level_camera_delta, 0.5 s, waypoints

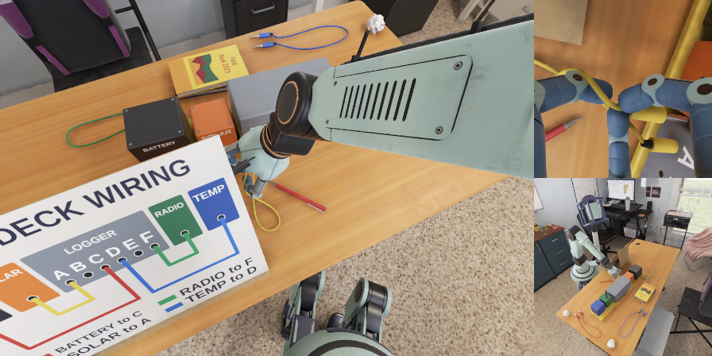R -47 476 225, -41 90 9, -14 -17 98, 7, tips 0 -18 133, 8 1 125, -9 1 126. Base. Head 17 66. Camera 524, 0 92 40, 100 0 0

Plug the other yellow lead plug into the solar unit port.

R469508488501502498497t500501500i486500490m515500489
